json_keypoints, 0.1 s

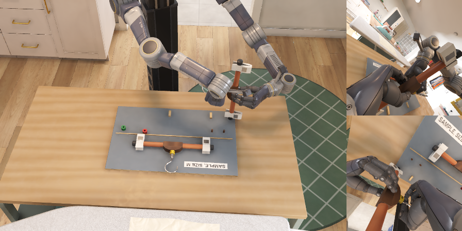R 495 36 170, -84 45 -31, 24 -21 -95, 0, tips 17 35 106, 19 56 107, 6 45 62, -10 43 56, -22 42 51. L 539 80 171, -52 -86 0, -86 52 -1, 16, tips 15 -30 124, 23 -61 125, 6 -61 125, -10 -43 55, -22 -42 50. Base. Camera 1444 -514 1266, -61 22 -76, 34 94 0
{"right": {"points": [595.0, -17.8, 207.8, 492.3, 38.6, 179.9, 497.1, 34.3, 160.8], "thumb": [17.3, 35.2, 105.9], "index": [18.8, 56.0, 106.8], "middle": [6.3, 44.8, 62.5], "ring": [-10.5, 42.7, 56.2], "little": [-22.0, 41.6, 51.3]}, "left": {"points": [601.0, 182.5, 170.9, 523.4, 89.2, 170.6, 554.3, 70.5, 170.8], "thumb": [15.0, -29.9, 124.3], "index": [23.1, -61.2, 125.1], "middle": [6.1, -61.0, 124.7], "ring": [-9.8, -43.4, 55.4], "little": [-21.8, -41.7, 50.5]}, "base": [0.0, 0.0, 0.000]}

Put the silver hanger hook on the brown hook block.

{"right": {"points": [594.3, -18.6, 207.2, 491.4, 37.7, 179.9, 496.1, 33.5, 160.9], "thumb": [20.2, 48.9, 97.9], "index": [20.9, 44.5, 100.1], "ring": [-10.7, 43.0, 56.0], "little": [-21.6, 41.6, 51.3]}, "left": {"points": [600.8, 182.2, 168.8, 529.4, 85.1, 168.5, 547.9, 74.0, 168.5], "thumb": [15.7, -57.9, 113.3], "index": [21.7, -49.2, 120.8], "middle": [5.4, -46.6, 118.4], "ring": [-9.9, -43.7, 55.2], "little": [-21.4, -41.7, 50.5]}, "base": [0.1, 0.1, 0.000]}
